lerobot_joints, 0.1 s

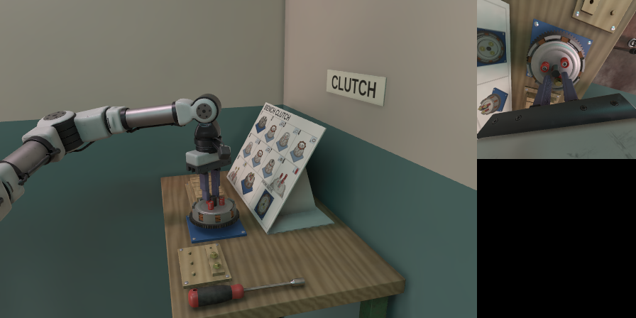R joints -56 101 82 94 78 97 41, 764 70 91, 0 0 -100, -99 -16 0, 22. Torso joints 569. Base. Camera 346 -682 464, 53 79 -31, 82 -57 -2
{"j1.pos": -55.7, "j2.pos": 101.1, "j3.pos": 82.2, "j4.pos": 93.7, "j5.pos": 78.1, "j6.pos": 96.9, "j7.pos": 41.2, "grip.pos": 20, "t1.pos": 568.9, "forward.pos": 0.0, "left.pos": 0.0, "turn_left.pos": 0.0}

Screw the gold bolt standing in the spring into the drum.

{"j1.pos": -57.0, "j2.pos": 101.6, "j3.pos": 83.3, "j4.pos": 94.7, "j5.pos": 77.7, "j6.pos": 95.6, "j7.pos": 26.8, "grip.pos": 23, "t1.pos": 568.8, "forward.pos": 0.1, "left.pos": 0.1, "turn_left.pos": 0.0}
